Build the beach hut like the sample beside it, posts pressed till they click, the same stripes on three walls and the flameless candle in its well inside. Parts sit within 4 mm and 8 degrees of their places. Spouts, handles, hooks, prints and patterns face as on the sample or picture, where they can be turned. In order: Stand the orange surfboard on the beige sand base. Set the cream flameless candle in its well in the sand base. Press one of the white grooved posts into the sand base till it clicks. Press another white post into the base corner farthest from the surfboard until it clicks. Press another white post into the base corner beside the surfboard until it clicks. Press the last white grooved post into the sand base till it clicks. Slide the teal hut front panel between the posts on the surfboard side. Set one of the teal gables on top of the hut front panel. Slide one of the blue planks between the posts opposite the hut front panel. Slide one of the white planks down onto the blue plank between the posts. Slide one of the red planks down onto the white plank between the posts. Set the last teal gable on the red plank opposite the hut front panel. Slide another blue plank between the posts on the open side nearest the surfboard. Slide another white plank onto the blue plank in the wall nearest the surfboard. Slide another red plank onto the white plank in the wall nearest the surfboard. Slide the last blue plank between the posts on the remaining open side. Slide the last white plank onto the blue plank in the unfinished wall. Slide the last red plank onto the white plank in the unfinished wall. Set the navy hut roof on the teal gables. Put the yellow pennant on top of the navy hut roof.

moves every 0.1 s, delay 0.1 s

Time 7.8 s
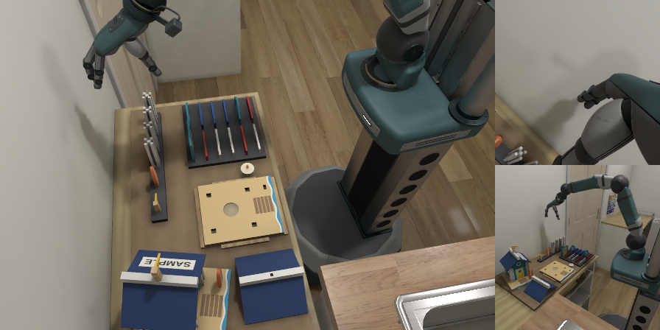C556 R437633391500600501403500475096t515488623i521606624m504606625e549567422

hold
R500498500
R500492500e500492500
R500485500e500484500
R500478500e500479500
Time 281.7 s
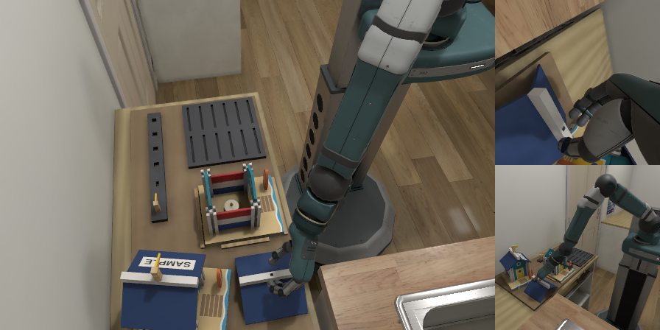C556 R511693311445583503510510401029t515525624i522569625m504569626e558568373

R500512500
R500512500
R500510500
R500508500
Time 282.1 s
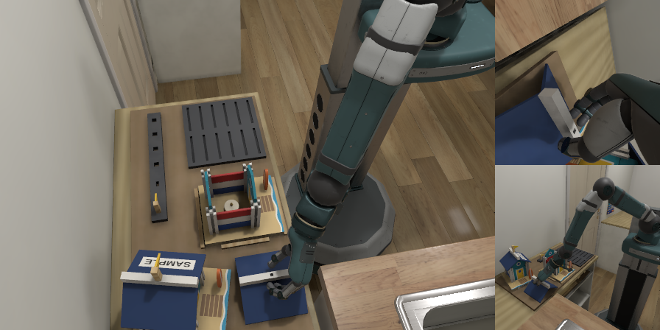C556 R511698311445583503510510401029t515525624i522569625m504569626e557571371

R500505500
R500502500
hold
Rt500505500i500495500m500494500
hold
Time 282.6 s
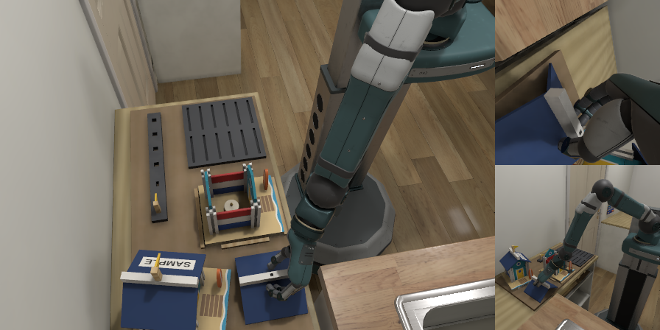C556 R511700311445583503510510401029t515525624i522569625m504569626e557572371

Rt500505500i500495500m500494500
Rt500504500i500495500m500494500
Rt500504500i500495500m500494500
Rt500501500i500494500m500494500
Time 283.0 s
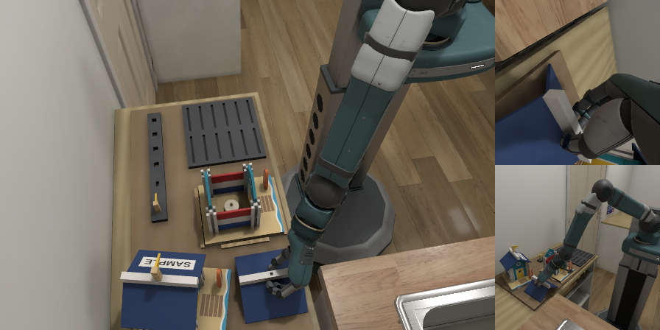C556 R511700311445583503510510401017t515530624i522564626m504561626e557572371

Rt500499500i499493500m500494500
Ri499492499m500494499
Ri500491499m500494499
Ri500491499m500499499
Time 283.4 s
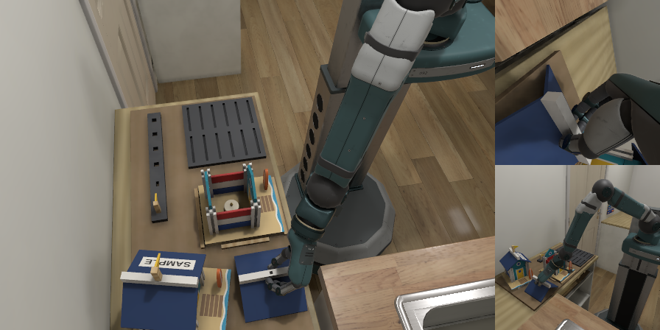C556 R511699311445583503510510401014t515527625i521558626m504554626e557572371

Rt500505499i500496499m500499500
Rt500509498m500499499
Ri500497497
Ri500496498
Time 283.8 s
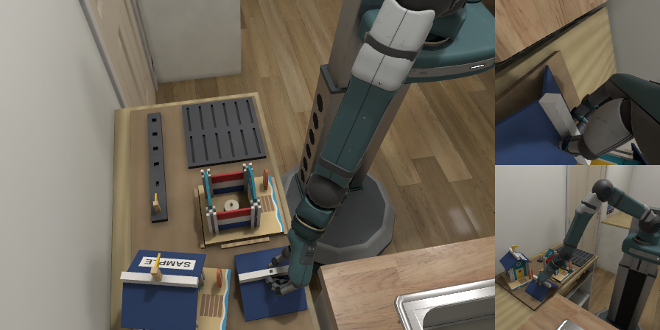C556 R511699311445583503509510401013t515527625i521557626m504553625e557572371

hold
hold
R499492501
R499482502
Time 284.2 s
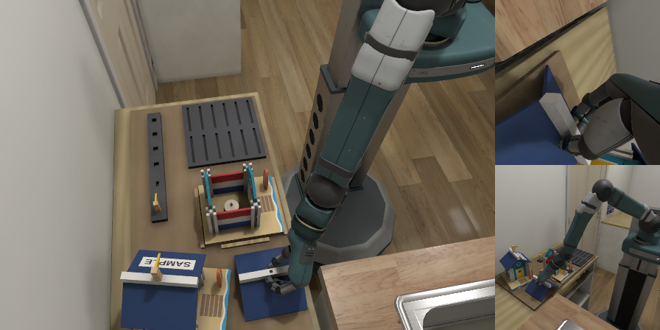C556 R511698311445583503509510401011t515528625i521556626m504554625e557571371

R498467504
R497455506501500501500t500505499m500496498
R496448507502500501500
R495446509
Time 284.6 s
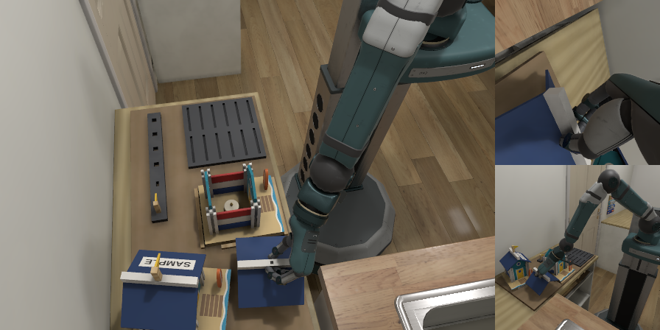C556 R510681313444583504510512401010t516530625i521555625m504554626e561559379

R492447514503500501500
R489450520505500501500
R484460530507500501500
R480470539508500502500
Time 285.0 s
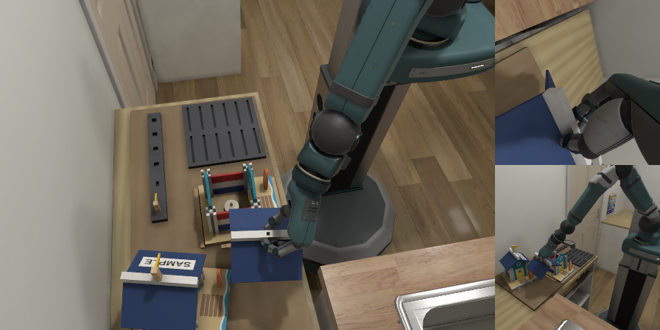C556 R506661322443581509510518402010t516530625i521555625m504554625e566545391

R476480546509500502500
R474487548509500502500
R474496548509500501500
R475504546509501501500
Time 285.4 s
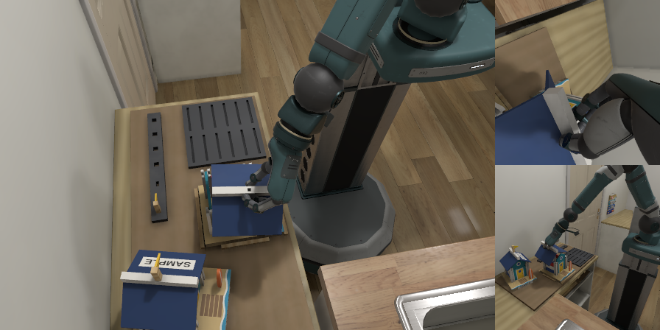C556 R496655341441578519509530405010t516530625i521555625m504554625e566540401

R479512539508501500500t498505499i500499500
R484517531506500500500
R489516520504500500500
R493512512
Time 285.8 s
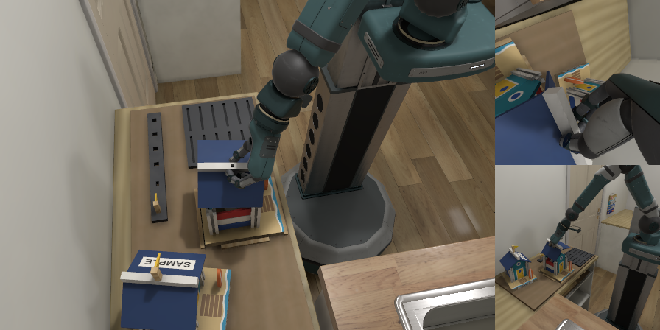C556 R490661354441576526509539408010t515530625i521556626m504554625e561542403

R496506506
hold
R500500501500500500500
hold
hold
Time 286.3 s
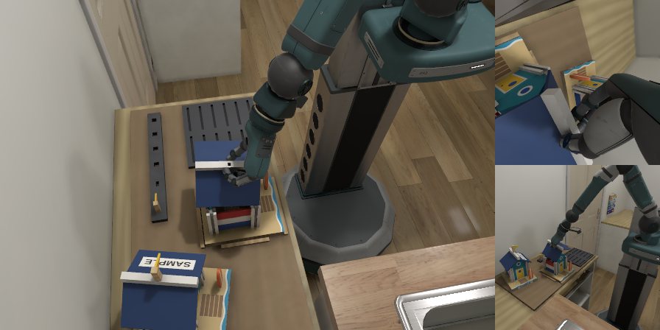C556 R489662355441576527508539408010t515529625i521556626m504554625e560542403

hold
R499500502
R498500502501500500500
hold
hold
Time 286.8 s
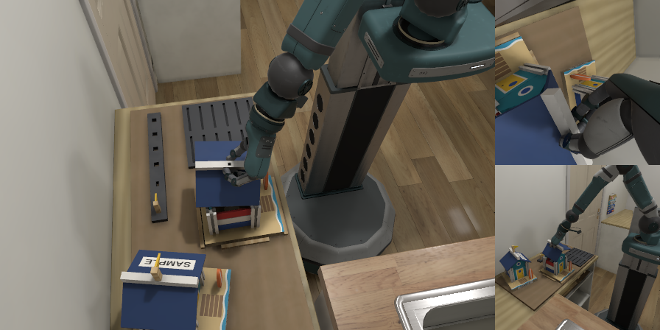C556 R489662356441576527508539408010t515529625i521556626m504554625e560543403

hold
R499501501503498498500
R499503500507496496500
R499505500508495495500
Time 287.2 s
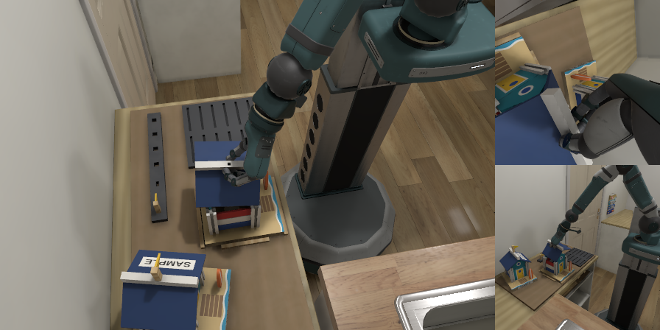C556 R489663356442576528511542410011t516529625i521556626m504553625e559543402

R499507500508496495500
R499508500506497496500
R499509501t499507498i500497499m501500500
R499510502
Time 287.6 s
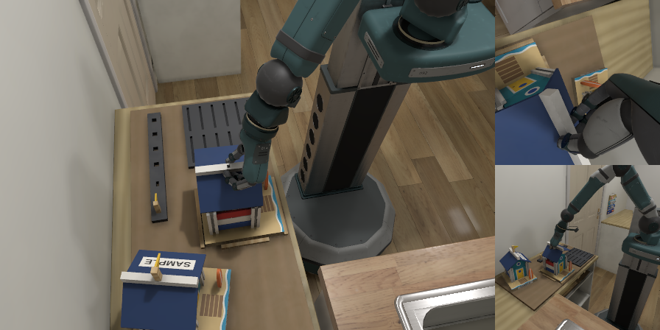C556 R489665355445577532519548414012t517526626i521555626m504551624e557546400

R499510503
R498510503
R498511503m499501500
Rt497510498i501504501m499505501
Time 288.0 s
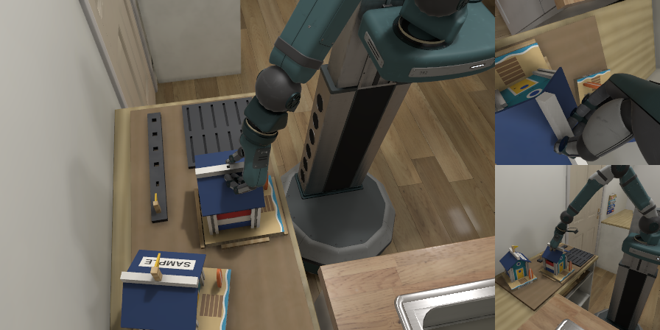C556 R489668354445578532519548414015t519522626i521553625m505551624e556547398

Rt496504498i501512501m499514501
Rt496499499i501516501m500519501
Rt495498499i500515500m500514500
R497502504501500500500t497497499i500515500m500509500
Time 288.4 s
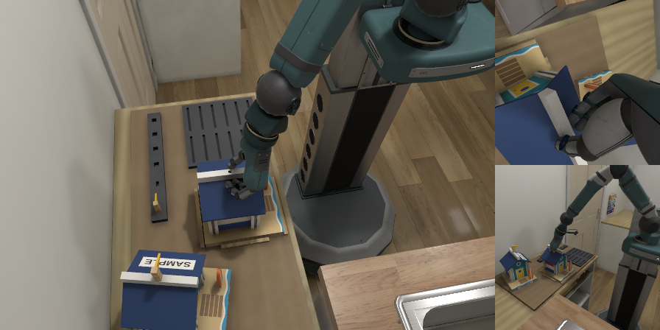C556 R489669355445577532519548414026t517523625i521562625m504567625e555548398

Ri500513500
Ri501511501
Rt501500500i501508501
hold
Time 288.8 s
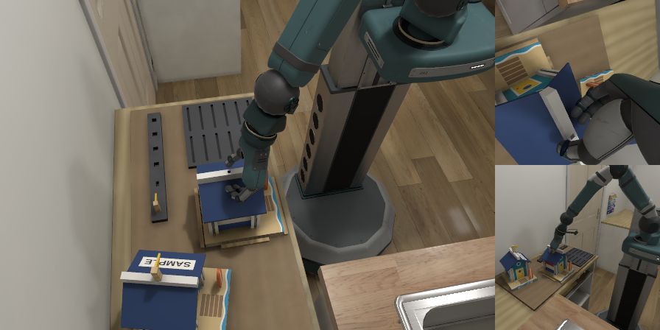C556 R489669355445577532519549415038t515521624i521575625m504572625e555548398

Ri501504501
Ri501502501
Ri501501501
R499500501i501500501
R499496502
R499489502i501499500
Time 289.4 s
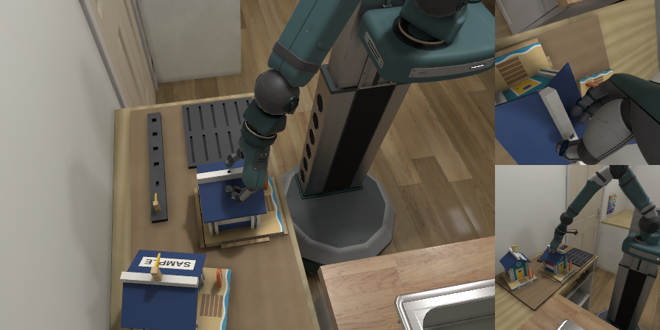C556 R489669355446577532519549415038t516521624i521576626m504572625e555547399

R499482501i500497500
R500479500i500496499
R499482500
R499488500
